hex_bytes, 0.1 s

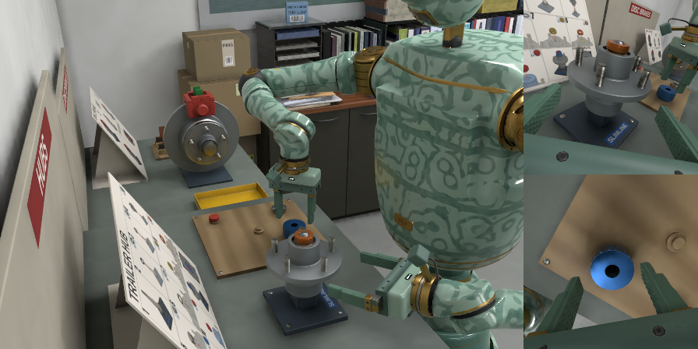R 58 604 1067, 0 100 -1, -92 0 39, 67. L 141 553 759, -79 11 60, 60 0 80, 110. Base. Camera 664, -1 42 91, 100 4 0

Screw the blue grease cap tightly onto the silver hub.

7F780A82D800800800633800800800800800800000800800800
